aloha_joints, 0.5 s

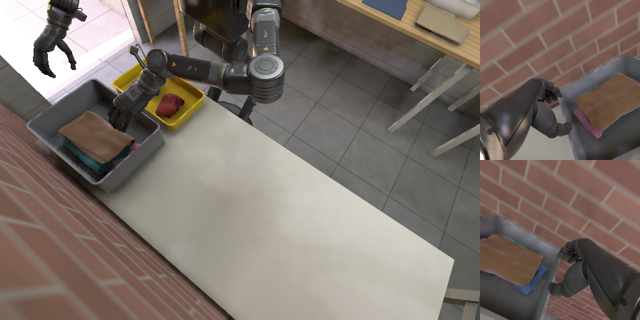R joints 103 57 -113 107 45 -34 75, 566 -215 243, 26 23 -94, 95 10 29, 60, tips 14 9 124, 21 84 125, 4 85 125, -13 84 122, -28 87 109. L joints 93 42 -100 113 33 -61 94, 544 105 243, 29 -19 -94, -96 -3 -29, 59, tips 14 -10 124, 21 -84 125, 4 -84 125, -13 -85 122, -27 -87 109. Torso joints 353. Base. Camera 674 639 892, -37 -22 -90, -64 76 7
[1.617, 0.740, -1.754, 1.969, 0.575, -1.067, 1.634, 0.62, 0.014, -0.010, 0.124, 0.021, -0.084, 0.125, 0.004, -0.084, 0.125, -0.013, -0.085, 0.122, -0.027, -0.087, 0.109, 1.792, 0.992, -1.980, 1.859, 0.779, -0.601, 1.305, 0.62, 0.014, 0.009, 0.124, 0.021, 0.084, 0.125, 0.004, 0.085, 0.125, -0.013, 0.084, 0.122, -0.028, 0.087, 0.109, 0.353, 0.000, 0.000, 0.000]

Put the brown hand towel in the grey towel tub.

[1.639, 0.836, -1.731, 2.101, 0.600, -1.099, 1.630, 0.74, 0.015, -0.002, 0.124, 0.021, -0.092, 0.125, 0.004, -0.092, 0.125, -0.013, -0.092, 0.122, -0.027, -0.094, 0.108, 1.846, 1.106, -1.984, 1.966, 0.831, -0.624, 1.244, 0.75, 0.015, 0.002, 0.124, 0.021, 0.091, 0.125, 0.004, 0.092, 0.125, -0.013, 0.092, 0.122, -0.028, 0.092, 0.108, 0.353, 0.000, 0.000, 0.000]
